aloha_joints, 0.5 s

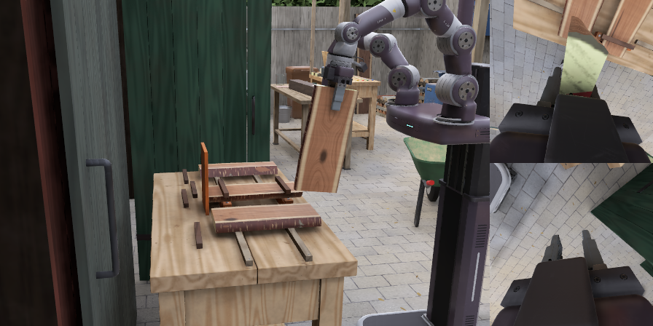R joints 45 37 27 105 -3 1 -97, 334 -460 128, 13 -13 -98, 80 -57 19, 36. L joints 3 8 26 83 1 54 5, 495 210 399, 17 0 -99, 15 -99 3, 34. Torso joints 896. Base. Camera 1005 1684 630, -15 -95 -26, -99 15 0
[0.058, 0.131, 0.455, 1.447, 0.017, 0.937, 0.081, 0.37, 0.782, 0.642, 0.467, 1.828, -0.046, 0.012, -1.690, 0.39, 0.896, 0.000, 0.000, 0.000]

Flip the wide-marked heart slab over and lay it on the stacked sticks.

[0.055, 0.121, 0.453, 1.459, 0.006, 0.927, -1.047, 0.00, 0.957, 0.811, 0.300, 1.546, -0.016, 0.478, -1.721, 0.39, 0.897, 0.000, 0.000, 0.000]
